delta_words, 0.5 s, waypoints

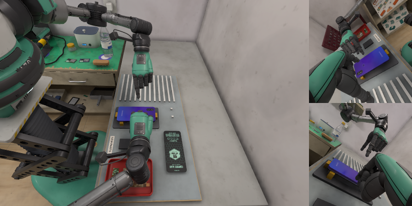R -38 470 316, -3 77 64, -1 -64 77, 0, tips 21 44 80, 18 47 124, 6 44 74, -10 40 66, -22 39 60. L -41 406 442, 1 100 -1, -6 1 100, 70, tips 15 12 123, 15 -102 125, 6 -43 74, -10 -40 66, -22 -39 59. Base. Camera 538, 5 75 66, 100 -6 0

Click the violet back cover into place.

R left 6 down 7 away 44 tipaway 0t501500500i500501501m500500500r500500500l500500500 L right 3 down 1 away 54 tipaway 1 cw 1 open 1t500499500i500497499m500500500r500500499l501500500 B500500500
